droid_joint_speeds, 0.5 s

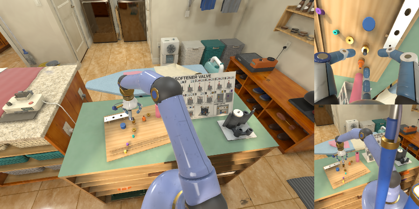R joints -12 50 19 73 -17 60 38, 582 222 90, -1 -1 -100, 100 -8 -1, 58, tips 0 -37 139, 32 19 139, -32 18 139. Torso joints 574. Base. Camera 20 141 750, 69 -9 -72, -13 -99 0

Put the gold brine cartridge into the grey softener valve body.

[0.00, 0.00, 0.00, 0.00, 0.00, 0.00, 0.00, 0.59, 0.000, 0.000, 0.000, 0.000, 0.000, 0.000, 0.000, 0.000, 0.000, 0.000, 0.000, 0.000, 0.000]
